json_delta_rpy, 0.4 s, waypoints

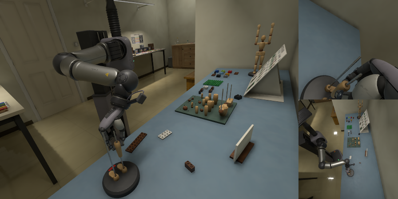R 237 -616 855, 19 -17 -97, -76 -65 -4, 6, tips 13 26 104, 13 52 106, 5 37 54, -9 36 48. Base. Camera 432 -922 1143, -22 89 -40, 98 19 -12

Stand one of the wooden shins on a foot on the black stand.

{"arm": {"position": {"x": 0.4, "y": 0.9, "z": -51.8}, "rotation": {"roll": -0.5, "pitch": -0.5, "yaw": 0.0}, "grip": 0.00, "thumb": {"thumb_x": 0.4, "thumb_y": 7.1, "thumb_z": -1.9}, "index": {"index_x": 1.0, "index_y": -7.5, "index_z": -2.3}, "middle": {"middle_x": 0.0, "middle_y": 0.0, "middle_z": -0.1}, "ring": {"ring_x": 0.0, "ring_y": 0.0, "ring_z": -0.1}}, "base": {"forward": 0.1, "left": 0.0, "turn_left": 0.0}}
